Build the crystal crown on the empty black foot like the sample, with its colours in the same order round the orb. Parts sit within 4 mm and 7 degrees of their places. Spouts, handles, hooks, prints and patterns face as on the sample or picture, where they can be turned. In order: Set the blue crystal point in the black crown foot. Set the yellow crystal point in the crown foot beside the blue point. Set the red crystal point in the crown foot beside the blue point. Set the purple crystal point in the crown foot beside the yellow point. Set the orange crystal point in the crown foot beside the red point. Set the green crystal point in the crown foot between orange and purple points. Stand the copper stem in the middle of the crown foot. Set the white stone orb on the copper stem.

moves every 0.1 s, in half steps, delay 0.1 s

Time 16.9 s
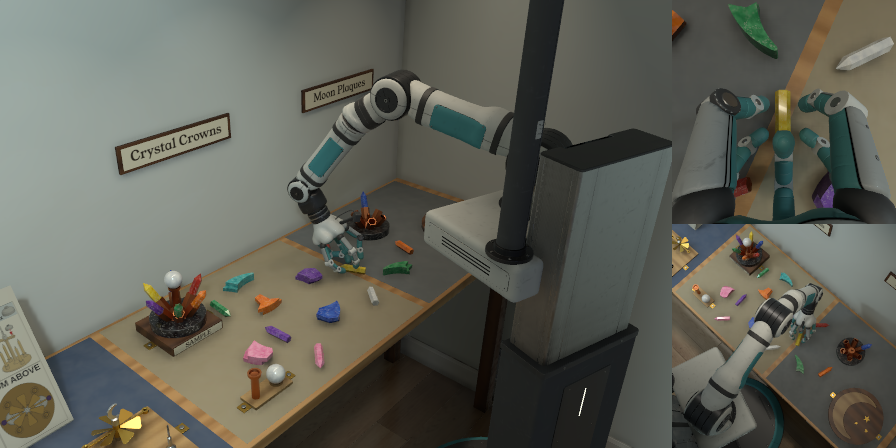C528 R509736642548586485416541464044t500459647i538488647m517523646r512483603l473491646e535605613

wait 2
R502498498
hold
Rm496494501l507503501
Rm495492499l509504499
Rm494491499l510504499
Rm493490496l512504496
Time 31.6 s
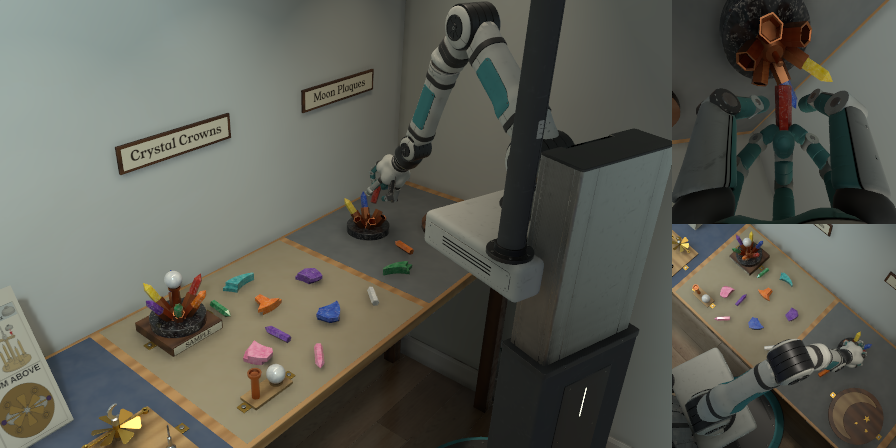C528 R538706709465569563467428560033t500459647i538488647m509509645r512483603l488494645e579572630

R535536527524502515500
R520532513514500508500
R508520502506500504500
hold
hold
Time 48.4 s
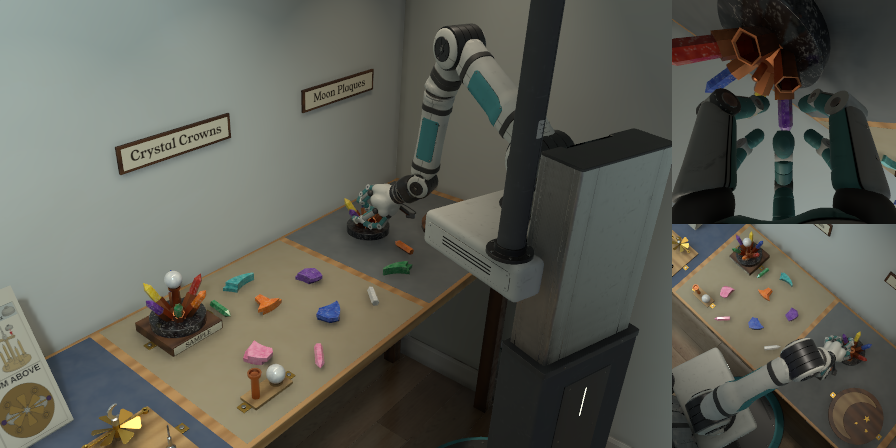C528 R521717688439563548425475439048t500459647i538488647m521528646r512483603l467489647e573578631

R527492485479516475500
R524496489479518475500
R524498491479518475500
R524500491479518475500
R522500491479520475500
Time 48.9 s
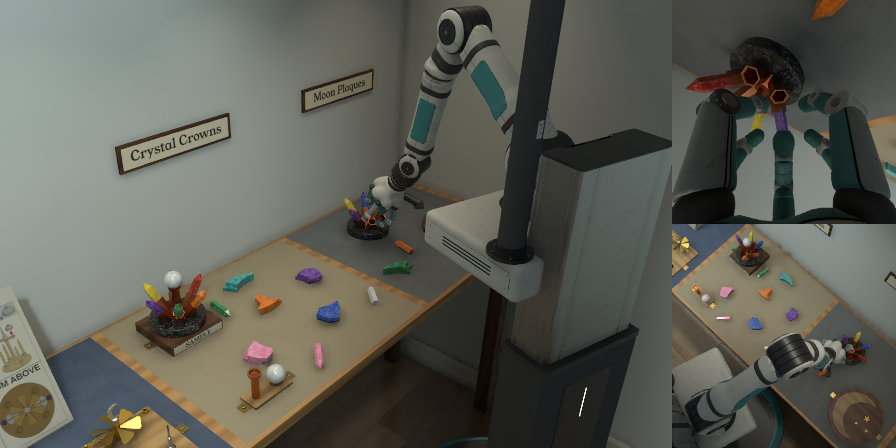C528 R528716685461582542413482454048t500459647i538488647m521528646r512483603l467489647e572571625

R522500491477520477500
R522502493477520479500
R522504493477520481500
R520504493477522481500
R520504495477522481500
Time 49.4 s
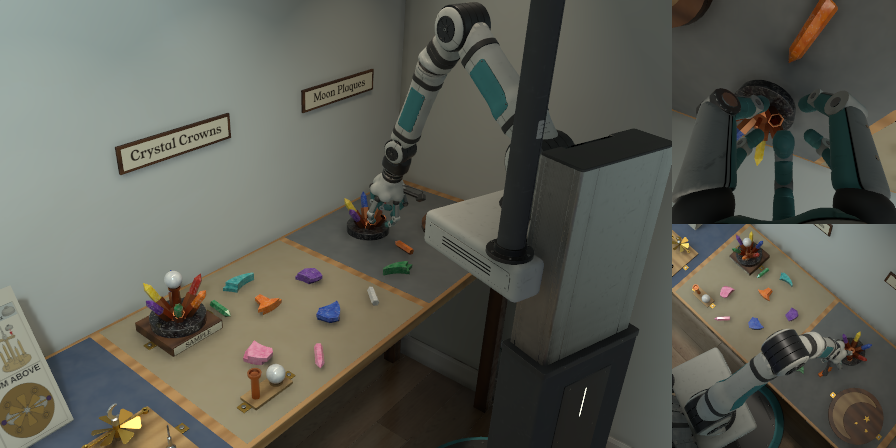C528 R535718682486595527403493475048t500459647i538488647m521528646r512483603l467489647e571569622

R520506495477522483500
R520506495474522485500
R522506495474522485500
R520508495474524485500
R518510495474524485500
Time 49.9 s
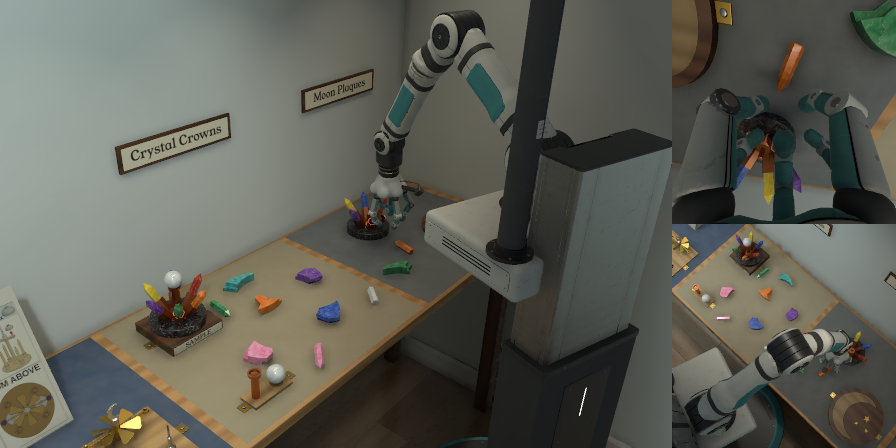C528 R541720680507600502400507499048t500459647i538488647m521528646r512483603l467489647e569576628

R518510497477522483500
R520510497477522483500
R520510495477522483500
R518512495477520481500
R516516497477520481500
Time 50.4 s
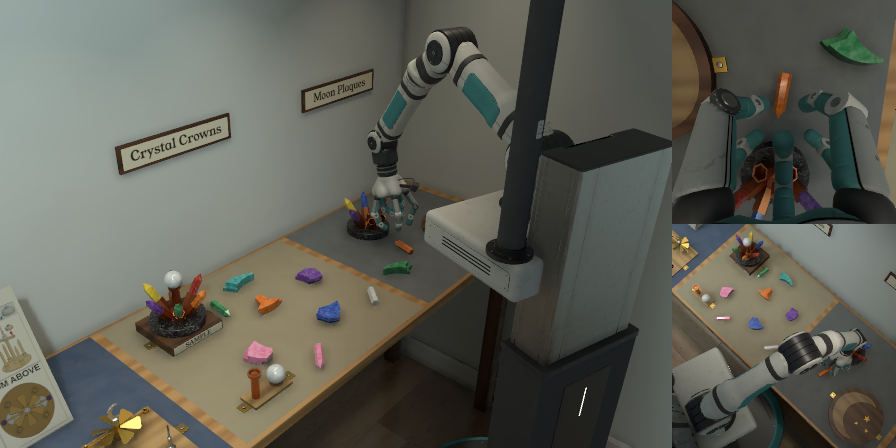C528 R546723678520595476405525517048t500459647i538488647m521528646r512483603l467489647e567589635

R516518497479520481500
R514516496484516485500
R508510498490510492500
R504504498496504496500
hold
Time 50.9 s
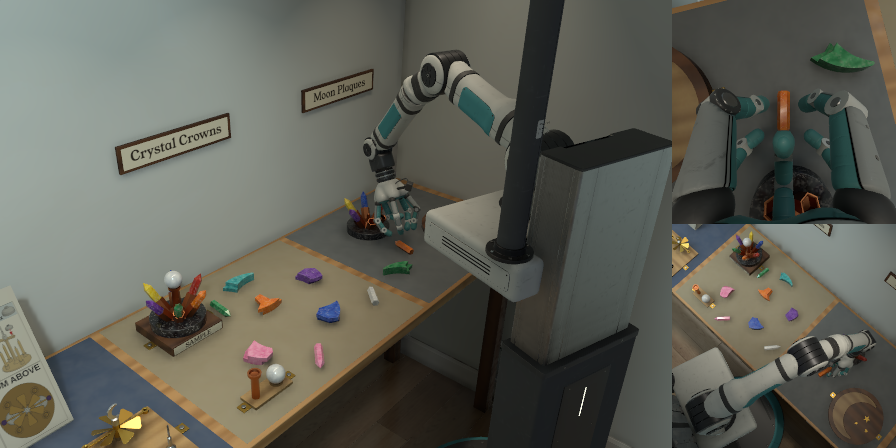C528 R549727677528587459412540525048t500459647i538488647m521528646r512483603l467489647e566600639

hold
hold
Rm496495500l506502500
hold
Rl505502500
hold
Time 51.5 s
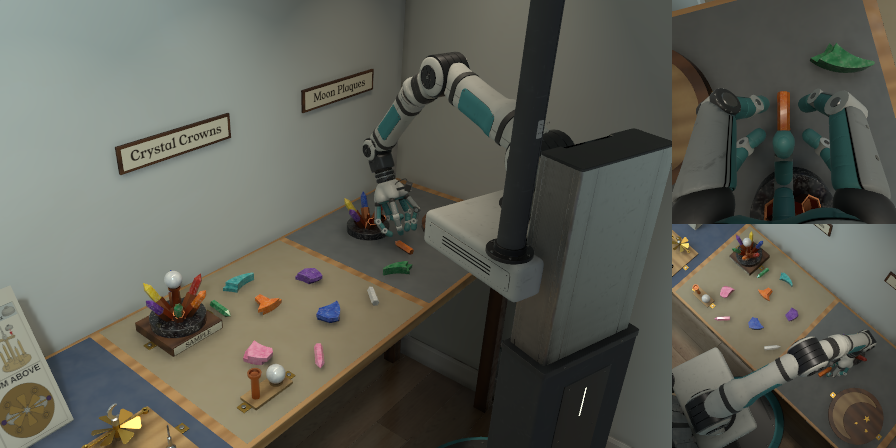C528 R549727677528587459412540525045t500459647i538488647m518525646r512483603l471490647e566600639

hold
hold
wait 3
R504510498
R504520496
R506526494
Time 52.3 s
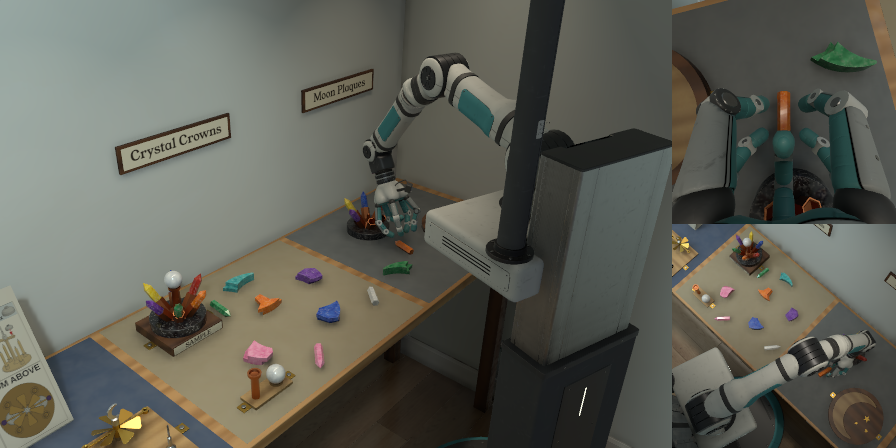C528 R549730676528587459412540525043t500459647i538488647m517523646r512483603l473491647e566602640

R504528494
R504524496
R504520496
R504514498
R504508498
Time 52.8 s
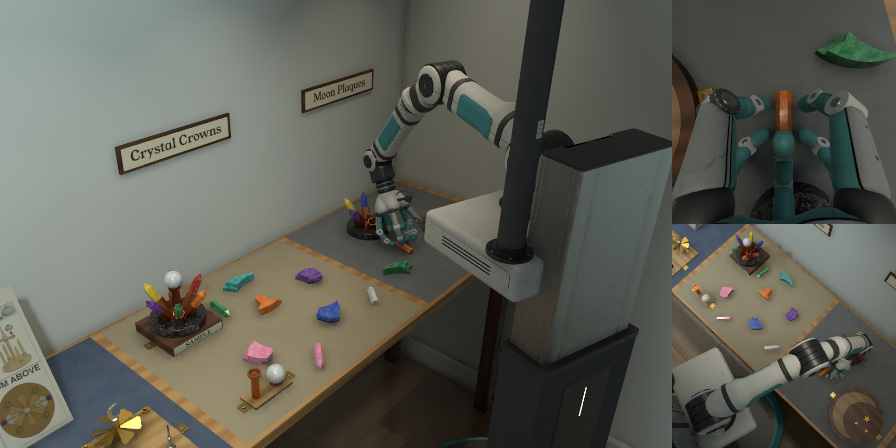C528 R550736676528587459412541525043t500459647i538488647m517523646r512483603l473491647e566606641

hold
R502500498
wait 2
Rm495494501l508503500
Rm494493500
Rm494492499l510503498
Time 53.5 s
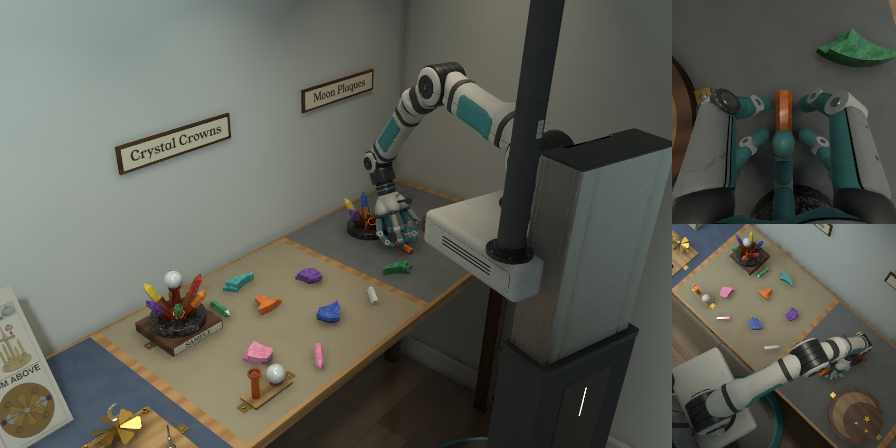C528 R550737675528587459412540525041t500459647i538488647m514520647r512483603l477493647e566607641

Rm493490496l512504496
Rm493489495l512504495
Rm493490495l512504495
Rm493490495l512504495
Rm491491494l512505494
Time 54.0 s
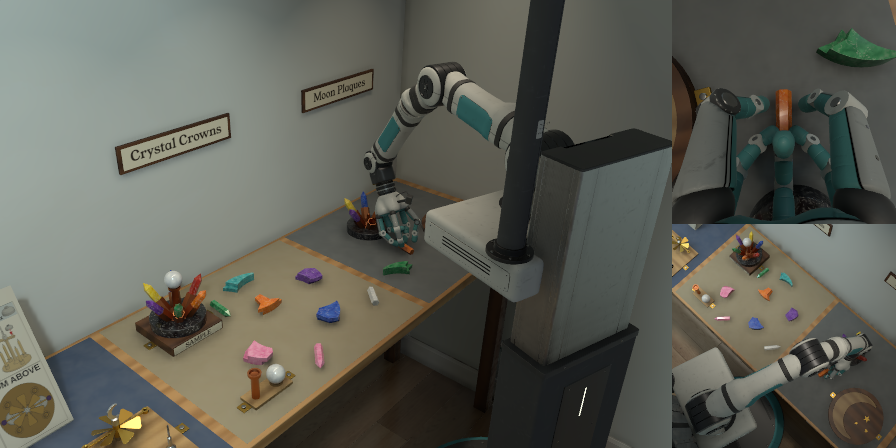C528 R550737675528587459412540525034t500459647i538488647m509510645r512483603l488495645e566607641

hold
Rl510506493
hold
hold
R502486500
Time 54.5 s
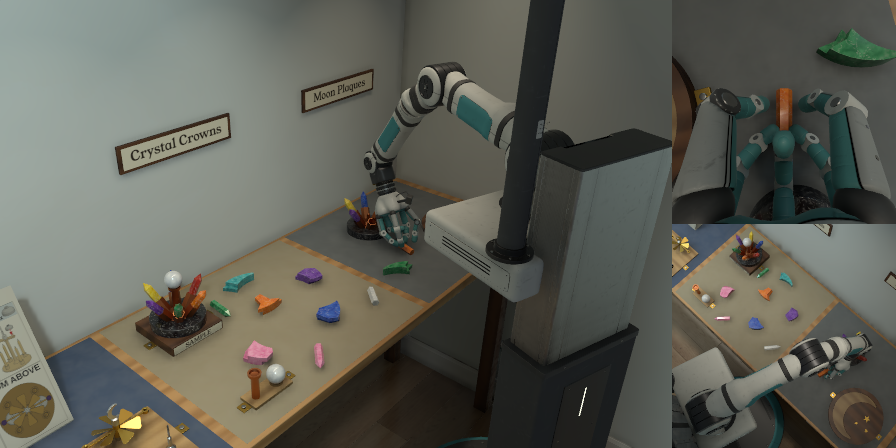C528 R550737675528587459412540525033t500459647i538488647m509510645r512483603l488494645e566607641

R502472500504504502500
R502470502512514504500
R502472504520524507500
R502476506522530509500
R502478508522530509500
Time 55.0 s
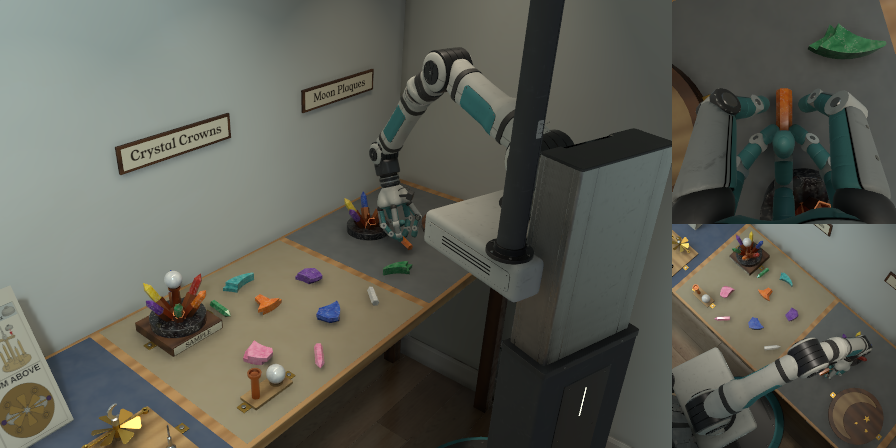C528 R549730677518593467416532544033t500459647i538488647m509510645r512483603l488494645e569595639

R502480508520530511500
R500482506520532511500
R500482506520532511500
R502482508518530511500
R502484508518530513500
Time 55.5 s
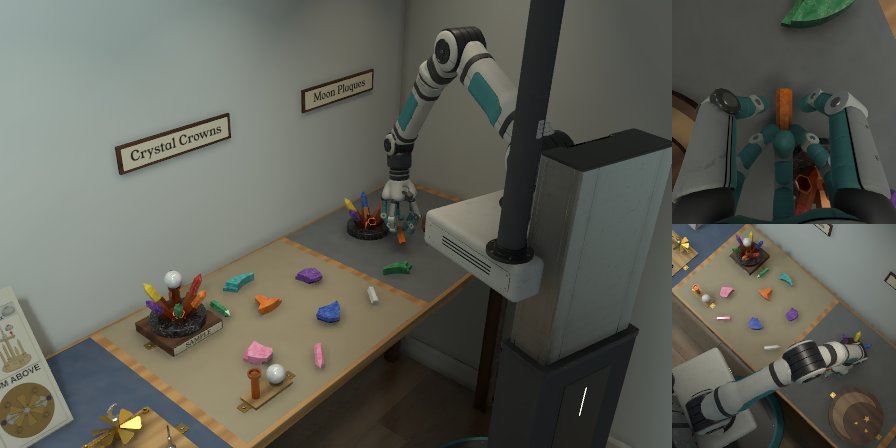C528 R549726680501598482431514571033t500459647i538488647m509510645r512483603l488494645e574583635

R502486506518532513500
R500484506516532513500
R500484508516530515500
R502486508516530515500
R500486506516532515500
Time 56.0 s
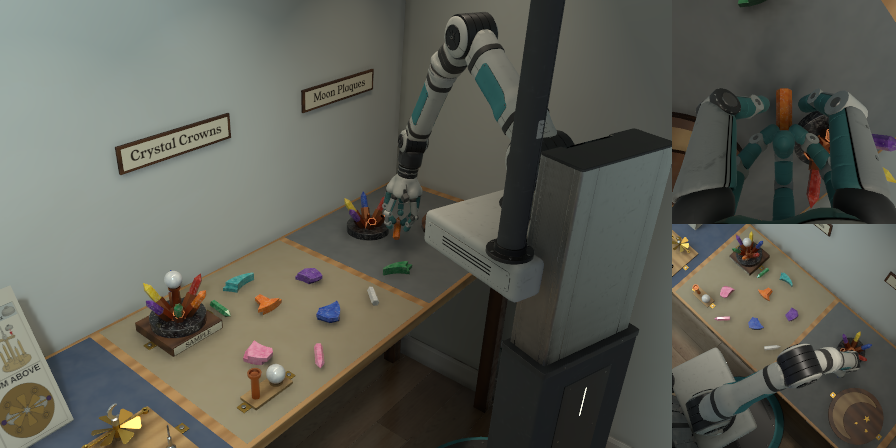C528 R548723682486599500456494589033t500459647i538488647m509510645r512483603l488494645e579575631

R498486506518532513500
R500486506518530511500
R500486508520530509500
R498486508522530505500
R498484508522530501500
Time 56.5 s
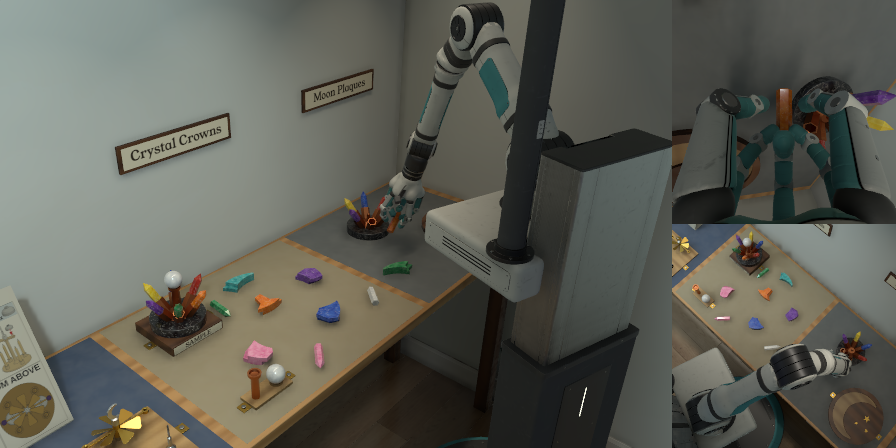C528 R547719685481595524485473595033t500459647i538488647m509510645r512483603l488494645e579569627

R498486508522530499500
R496486508522530499500
R496488508522530499500
R496488510522530495500
R498490508522530489500
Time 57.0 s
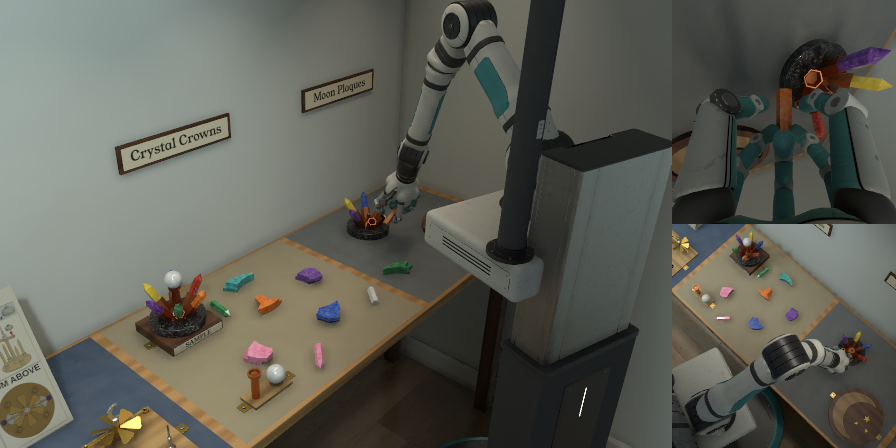C528 R546715689493588547511454588033t500459647i538488647m509510645r512483603l488494645e573568622

R498490508522528487500
R496490508520528489500
R496492510520530489500
R496494510522530491500
R496498508524528491500
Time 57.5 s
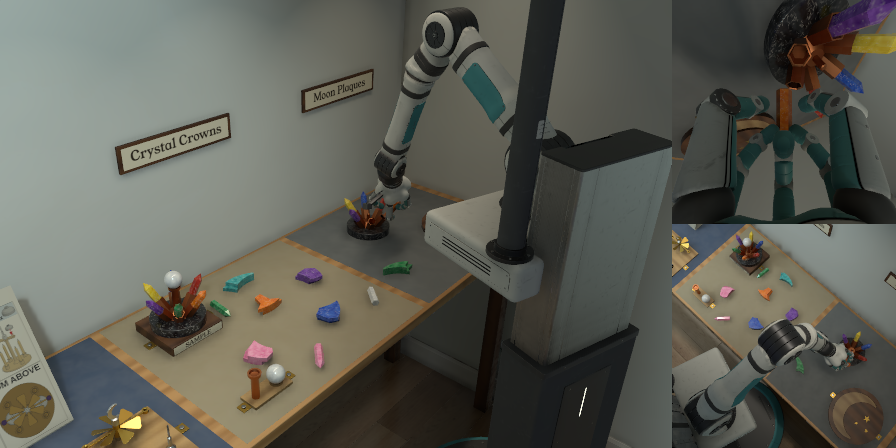C528 R545713692519576562528435571033t500459647i538488647m509510645r512483603l488494645e562573620

R498500506524526493500
R500502504518520495500
R500502504510514496500
R502500502506506498500
hold
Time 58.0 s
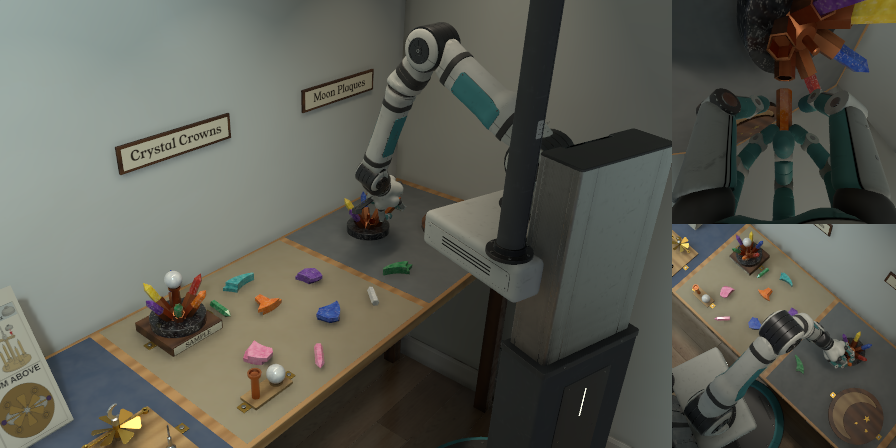C528 R545714694533565568535424556033t500459647i538488647m509510645r512483603l488494645e554580620

hold
hold
R500500500
R498504500500498502500
R498508500500498504500
R498508502500498504500
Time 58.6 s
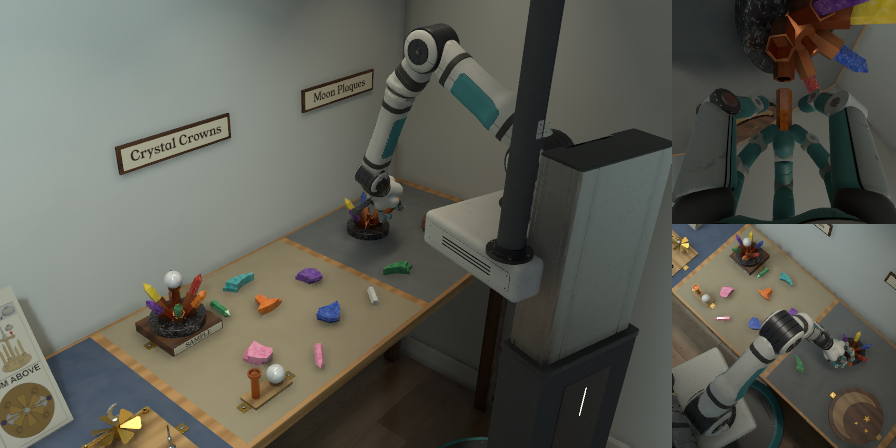C528 R544714694532565569535425556033t500459647i538488647m509510645r512483603l488494645e554581620

R498506502
R498506502
R496506502
R496506502
R496506500
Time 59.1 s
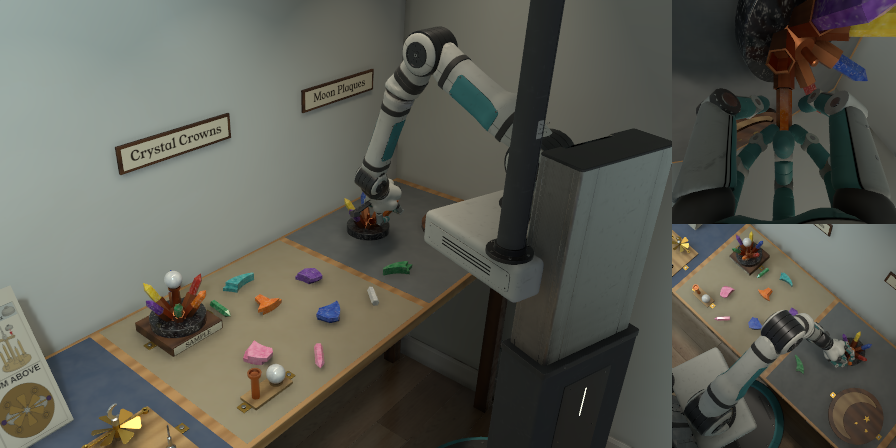C528 R543717695531566569535425556033t500459647i538488647m509510645r512483603l488494645e553583621

R496506500
R496508502
R498508502
R498506502
R496506500
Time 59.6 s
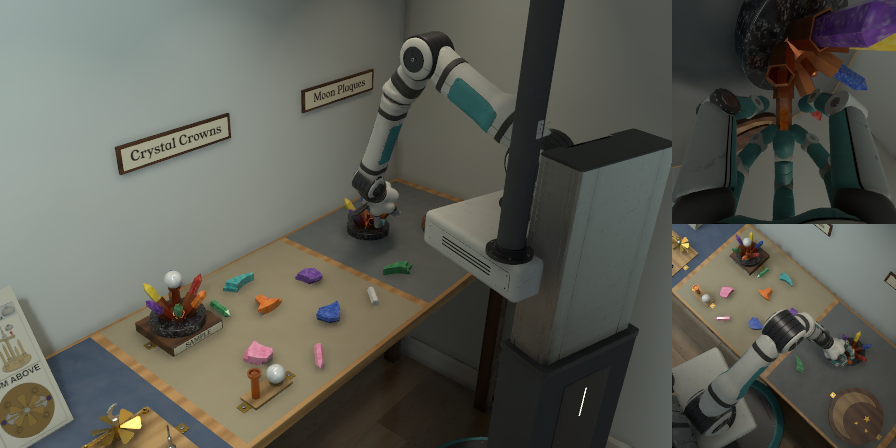C528 R541720695531566569535425556033t500459647i538488647m509510645r512483603l488494645e552586621

R496506500
R498504502
R500502502
R500502500
hold
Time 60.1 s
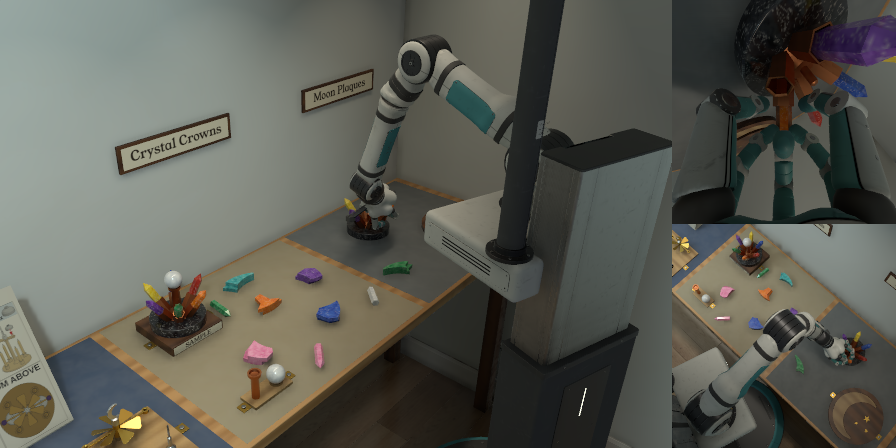C528 R540721696531566569535425556033t500459647i538488647m509509645r512483603l488494645e551587622

hold
Rm494495496l506504496
Rm505506500l493498500
hold
Rl493498500
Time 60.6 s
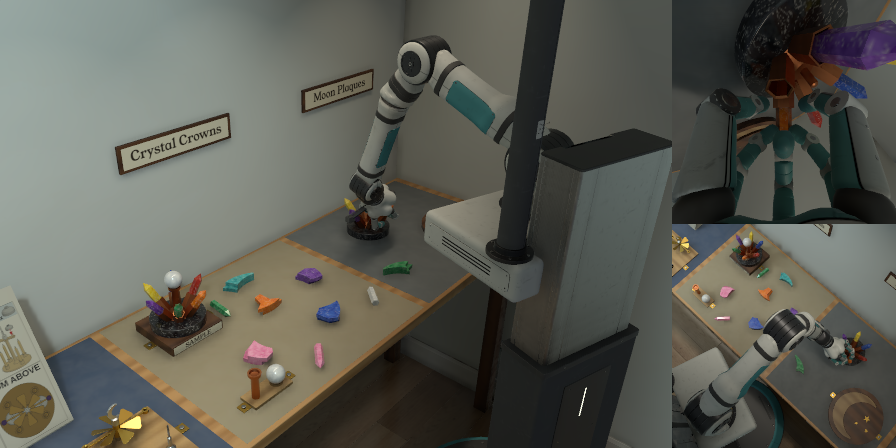C528 R540721696531566569535425556036t500459647i538488647m511512645r512483603l485493645e551587622

Rm504507500l492498500
Rm503507499l492498499
Rm504509501l490498501
Rm506510502l488497502
Rm505508502
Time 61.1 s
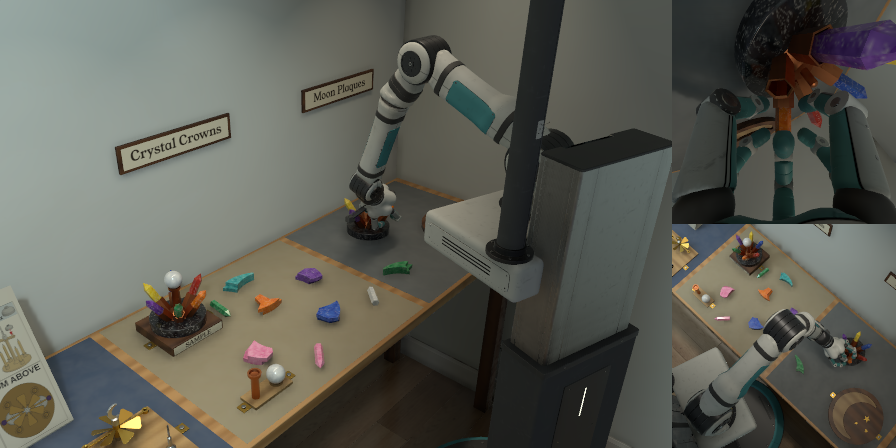C528 R540721696531566569535425556042t500459647i538488647m516521645r512483603l475491645e551587622

hold
hold
hold
R498482488500498500500
R491466472500496504500
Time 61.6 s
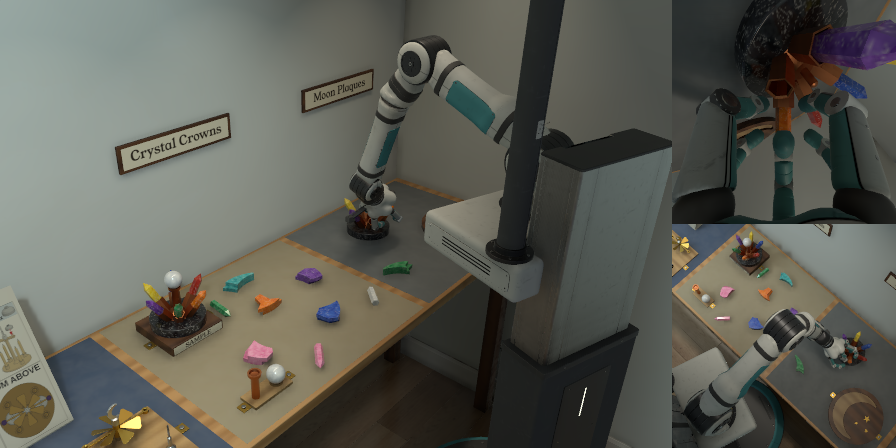C528 R539720695530566569535425556048t500459647i538488647m520528646r512483603l467489646e551586621

R474458455499496518500
R458460445497496530500
R444470434495496536500
R437482426493494536500
R431492424493494536500
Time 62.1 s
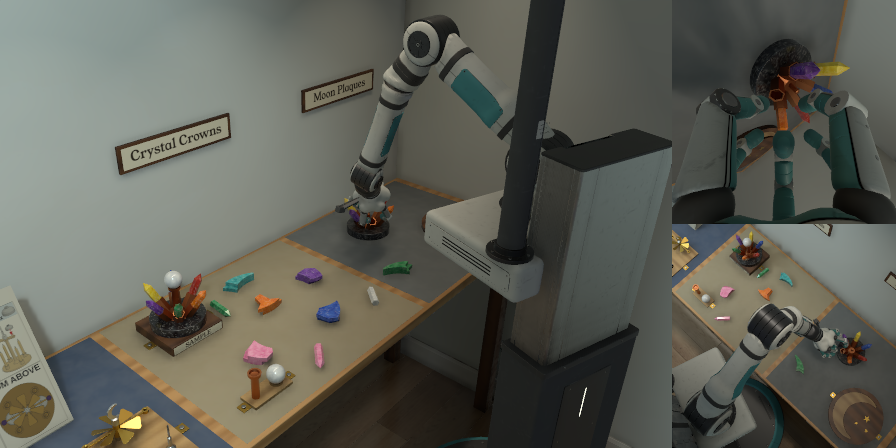C528 R527712680511572568549436559048t500459647i538488647m520528646r512483603l467489646e552575612

R427498423491494534500
R427500425487494534500
R427502425487494534500
R427504425485494531500
R427506425483494529500
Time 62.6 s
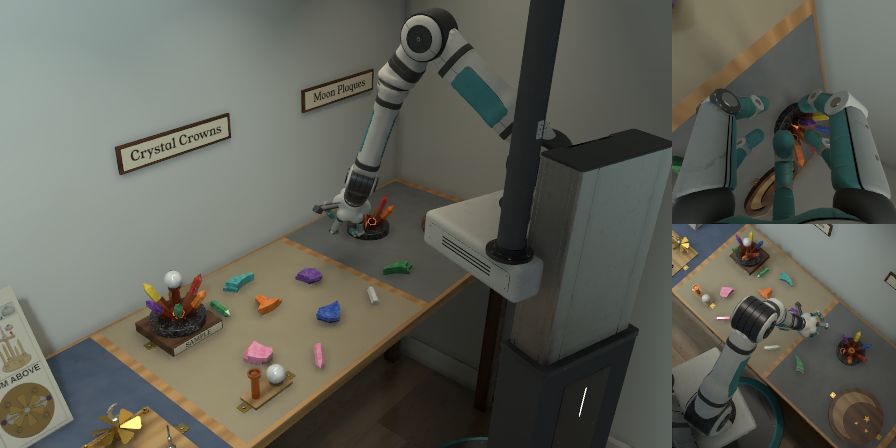C528 R503713657481578559563463569048t500459647i538488647m520528646r512483603l467489646e549569600

R427506425483496529500
R427508425483496529500
R426510427481496529500
R426512427479496527500
R424512427477496527500
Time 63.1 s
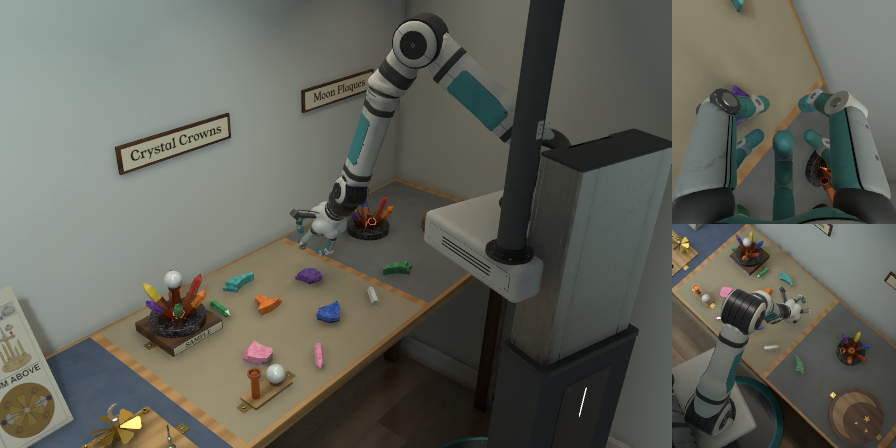C528 R481716636458579545567493574048t500459647i538488647m520528646r512483603l467489646e543571593

R424512427477496527500
R424512429477498527500
R422512429475498525500
R422514429473496525500
R422516431473496525500
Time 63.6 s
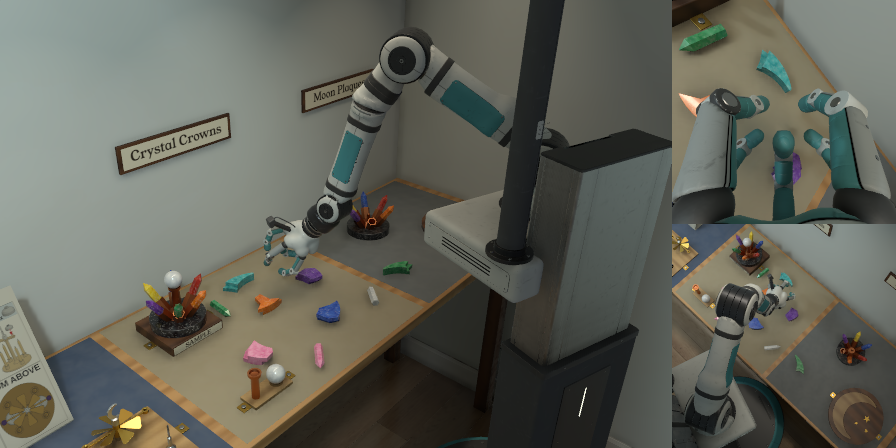C528 R459720616439575526563526574048t500459647i538488647m520528646r512483603l467489646e535579588

R422518431473498525500
R422518431471498523500
R420520433469498523500
R424522437469498523500
R442518454475498519500
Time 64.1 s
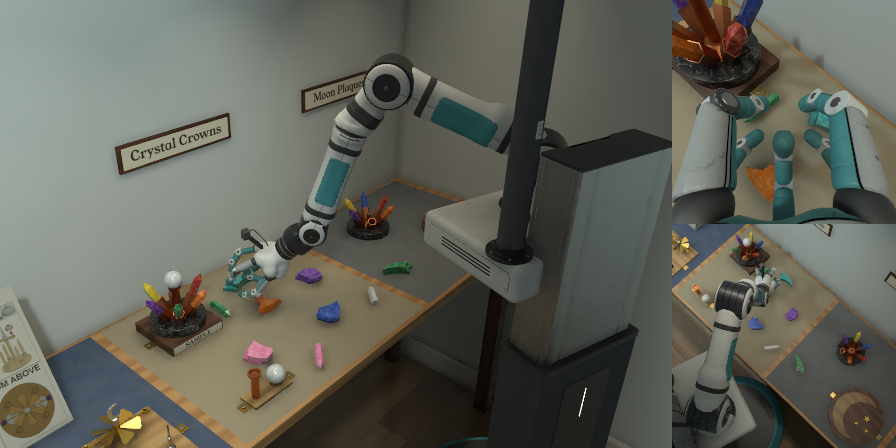C528 R438725598425566508554554564048t500459647i538488647m520528646r512483603l467489646e528589584

R463512471484498513500
R482504487
hold
R500496500500500502500
hold
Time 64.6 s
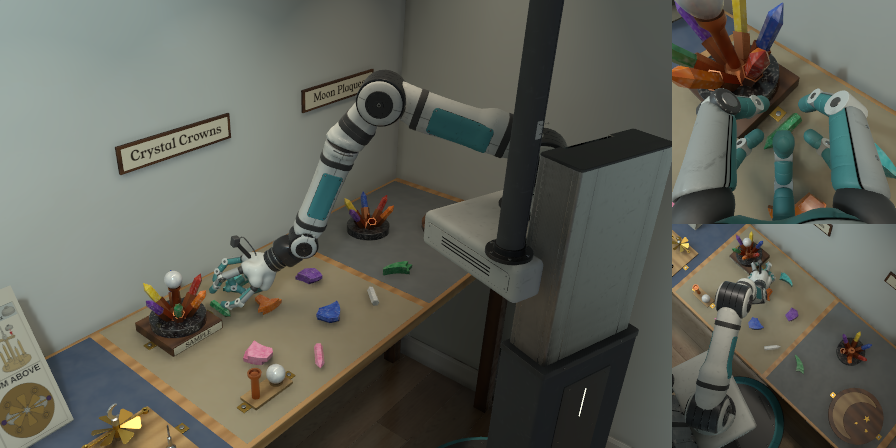C528 R431728592420560500549564559048t500459647i538488647m520528646r512483603l467489646e525598583

hold
R500502500
R498506500
R498508500
R498506500
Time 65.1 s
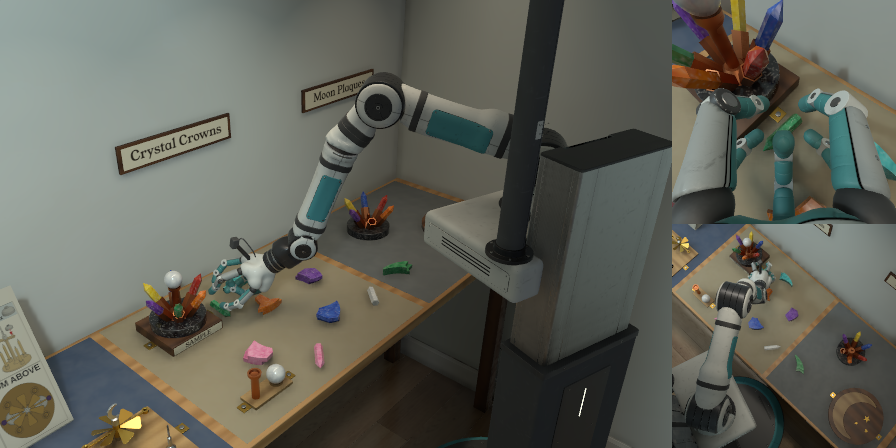C528 R430729592420560500549565559048t500459647i538488647m520528646r512483603l467489646e524599583

R498506500
R498506500
R498508498
R496508498
R496506500
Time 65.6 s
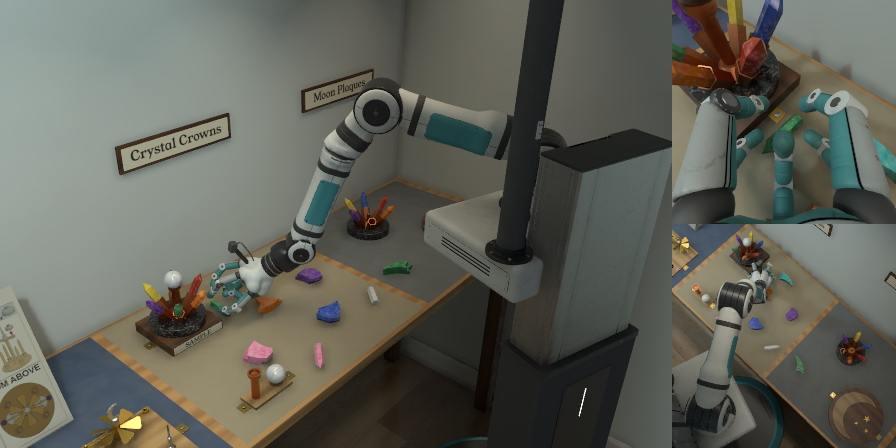C528 R428732592420560500549565559048t500459647i538488647m520528646r512483603l467489646e523603583

R498506500
R500508500
R498508500
R498508500
R498508498
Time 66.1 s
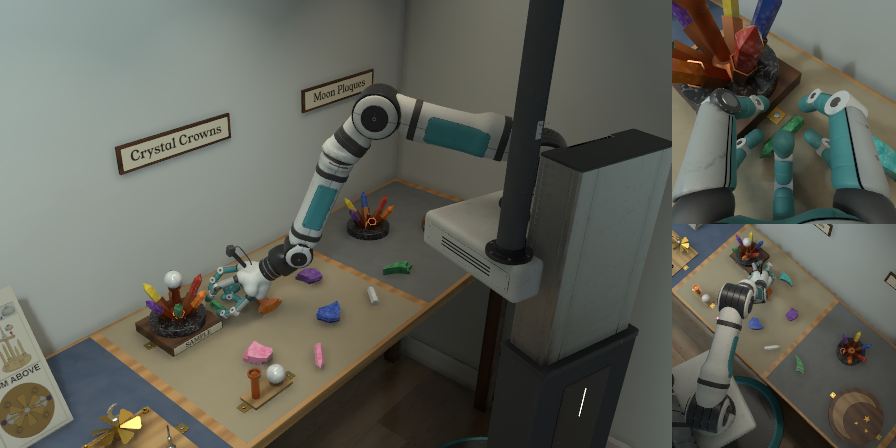C528 R427735592420560500549565559048t500459647i538488647m520528646r512483603l467489646e523606583

R500506500
R504502502500502496500
R510498504500504490500
R510496506500504488500
R510496506498508490500
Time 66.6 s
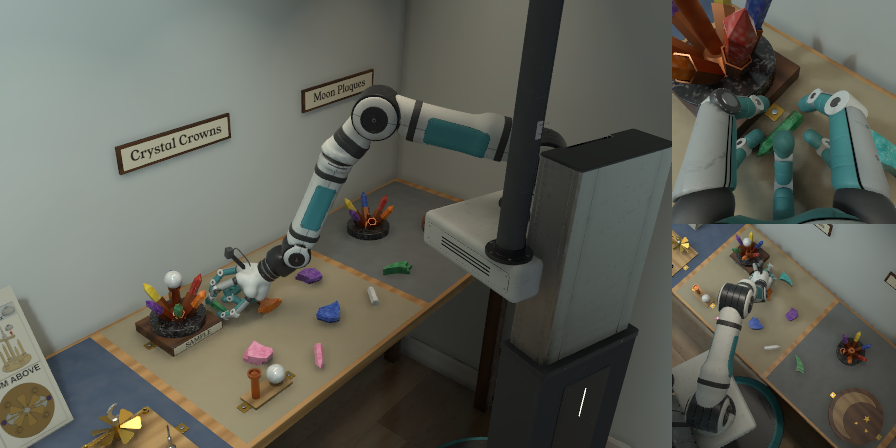C528 R428736593423564502553562558048t500459647i538488647m520528646r512483603l467489646e522606582

R510496506498512490500
R512496504500512490500
R512496504500512490500
R510498504498514492500
R510498504498516492500
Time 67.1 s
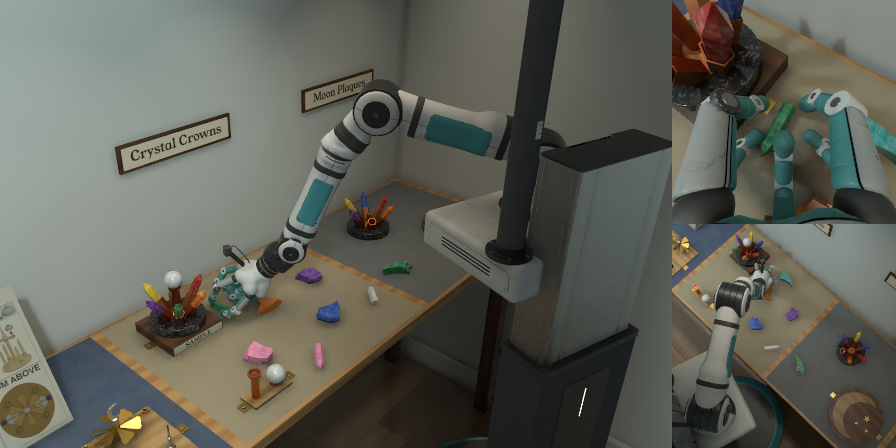C528 R430736595431572510566557549048t500459647i538488647m520528646r512483603l467489646e523602580

R510496506500518492500l500501500
R512496506500518492500l500501501
R512498504498518492500
R510498502498516494500
Rl501501500
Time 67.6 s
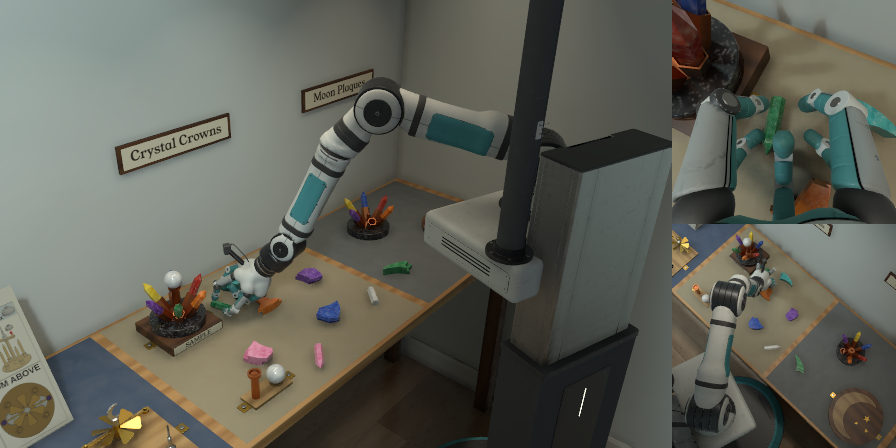C528 R433736597439577520577552537048t500459647i538488647m520528646r512483603l467489647e523600577

Rl501502499
Rl501502498
Rl501503498
Rl500501499
Rl499499501
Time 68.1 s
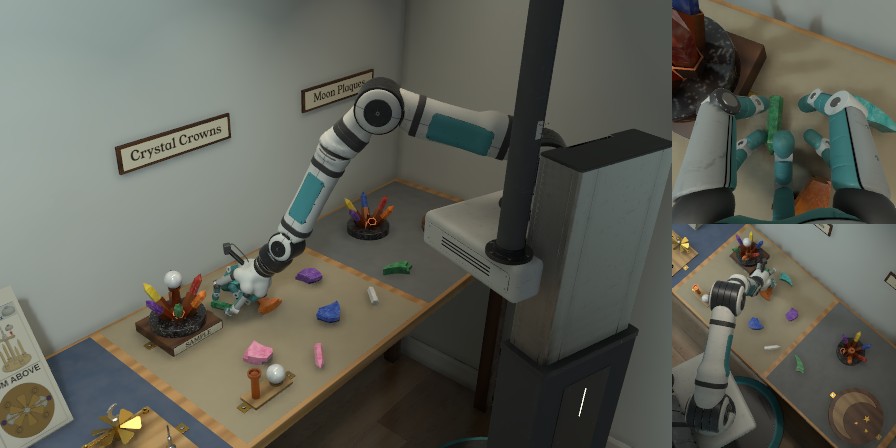C528 R433736597439577520577552536048t500459647i538488647m520528646r512483603l468491645e523600577

hold
R502498496500502500500
R500500486500506500500
R501500480500508500500
R503500482500508500500
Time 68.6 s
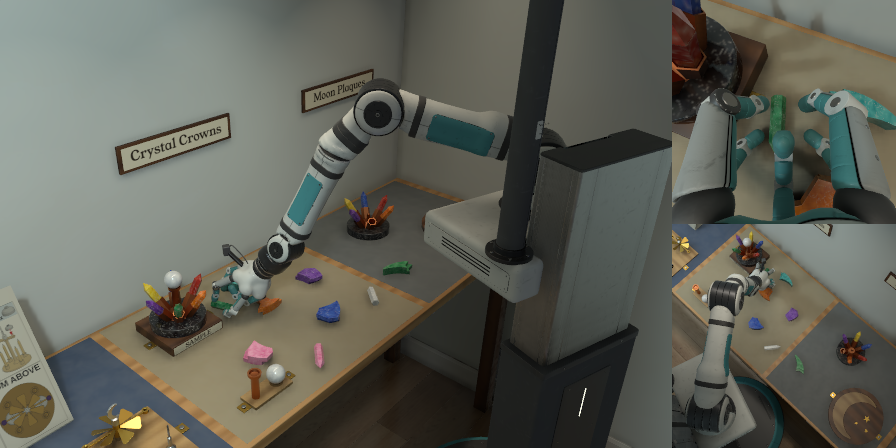C528 R432737594440577522579552534048t500459647i538488647m520528646r512483603l467490647e523601575

R504500490500506500500
hold
hold
hold
Rm495494501l507502501
Rl508502501
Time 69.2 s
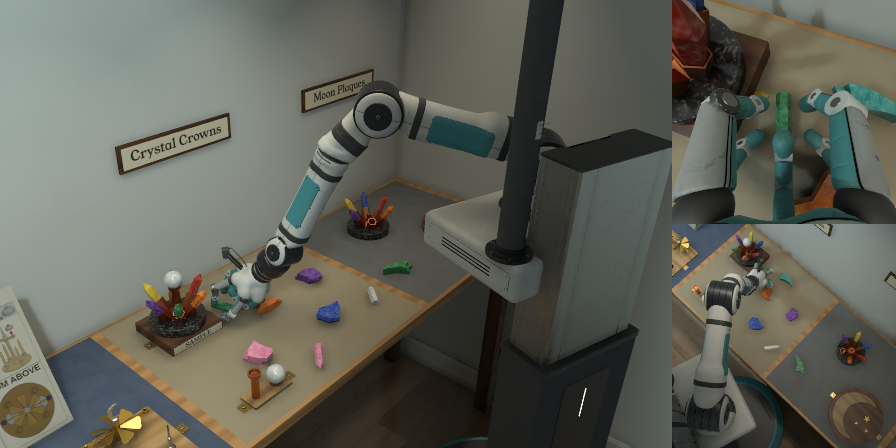C528 R433737593441577524580552531047t500459647i538488647m520527647r512483603l468490647e522601573

Rm495493501l508502501
Rm494491499l511503499
Rm493491498l512504497
Rm493490497l512504496
Rm492490496l512504495
